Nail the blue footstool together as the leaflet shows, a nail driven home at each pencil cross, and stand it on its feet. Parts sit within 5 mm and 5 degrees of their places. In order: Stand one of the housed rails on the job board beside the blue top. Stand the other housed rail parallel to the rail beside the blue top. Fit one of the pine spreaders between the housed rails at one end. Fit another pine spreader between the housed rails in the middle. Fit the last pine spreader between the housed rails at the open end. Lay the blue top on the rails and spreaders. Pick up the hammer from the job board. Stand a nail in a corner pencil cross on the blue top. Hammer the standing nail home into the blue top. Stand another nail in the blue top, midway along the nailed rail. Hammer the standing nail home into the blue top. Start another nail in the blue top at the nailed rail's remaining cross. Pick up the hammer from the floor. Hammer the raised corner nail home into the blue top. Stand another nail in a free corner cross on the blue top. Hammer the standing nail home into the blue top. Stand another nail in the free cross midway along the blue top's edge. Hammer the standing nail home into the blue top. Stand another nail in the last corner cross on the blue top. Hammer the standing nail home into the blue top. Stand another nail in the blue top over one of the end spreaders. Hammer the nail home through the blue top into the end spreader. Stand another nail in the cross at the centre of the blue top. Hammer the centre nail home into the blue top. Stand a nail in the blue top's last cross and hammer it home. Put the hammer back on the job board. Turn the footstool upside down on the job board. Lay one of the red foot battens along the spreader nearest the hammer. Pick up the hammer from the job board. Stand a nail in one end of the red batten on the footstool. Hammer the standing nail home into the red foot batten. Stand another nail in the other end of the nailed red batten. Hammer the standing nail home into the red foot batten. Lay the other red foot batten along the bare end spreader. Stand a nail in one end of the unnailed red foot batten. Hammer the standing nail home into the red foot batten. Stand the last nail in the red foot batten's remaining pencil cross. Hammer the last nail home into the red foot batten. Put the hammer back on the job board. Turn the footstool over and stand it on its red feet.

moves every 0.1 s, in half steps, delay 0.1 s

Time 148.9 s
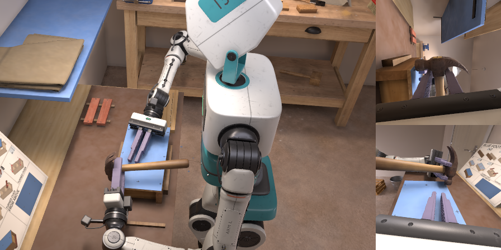C542 R470760489471533410405499530014e510720619 L462747475496485599487402485031e537764398

L505336477536500541500
L506444492508500512500
L495632516470500465500e523486472
L488730527450500442500e525482465
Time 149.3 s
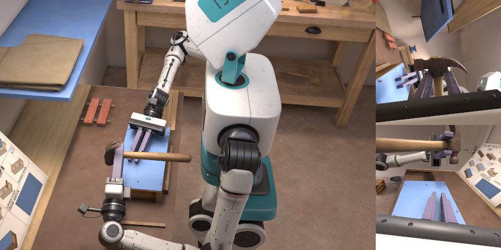C542 R469760489471533410405500530014e510720619 L461739474497480598494402480031e536765398

L499548504492500488500e508498493
L509358482529500539500e483510520
L505336477538500540500
L506444492510500512500
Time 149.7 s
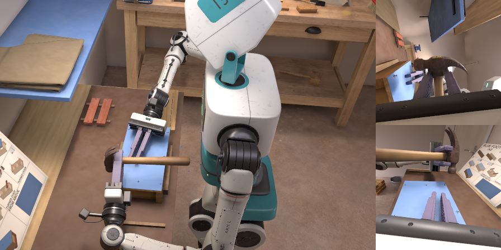C542 R469760489471533410405500530014e510720619 L462728473500470595504405470031e535765400

L495634516470500465500
L488730527448500443500
L499546504492500488500
L509358482529500539500
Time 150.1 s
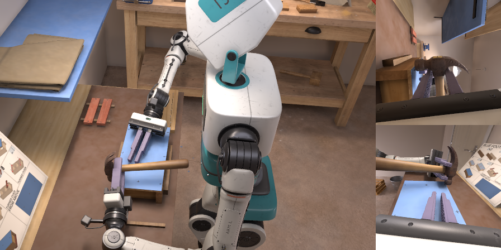C542 R470760489471533410405499530014e510720619 L462747475496486599487402485030e538764398

L506336479538500540500
L506444492510500512500
L495632516470500465500e521488472
L488730527450500442500e522482464
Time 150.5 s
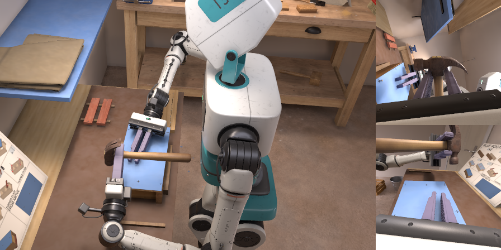C542 R469760489471533410405500530014e510720619 L461739475497480598493402480030e537765398

L499548504492500488500
L509358482529500539500
L505336477538500540500
L506444492511502513500
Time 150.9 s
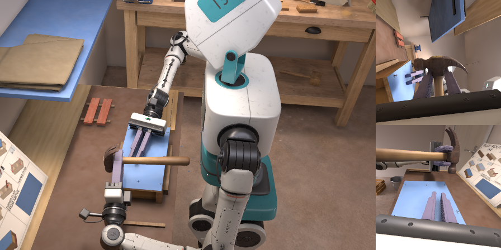C542 R469760489471533410405500530014e510720619 L462728473500470595503405470030e535765400

L495634516470500465500
L488730527448500443500
L499546504492500488500
L509358482531500538500e485508517
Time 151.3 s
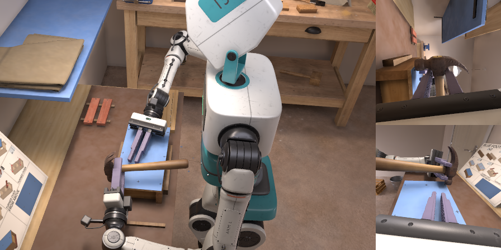C542 R470760489471533410405499530014e510720619 L462747475496486599487402485030e537764398

L506336479538500540500
L506444494510500512500
L495634516470500465500
L488732527450500442500
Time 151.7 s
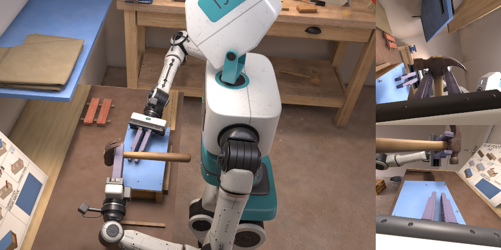C542 R469760489471533410405500530014e510720619 L461739475497480598493402480031e537764398

L499546504492500488500
L509366482524500536500
L508378485503502535500
L513494500455500510500
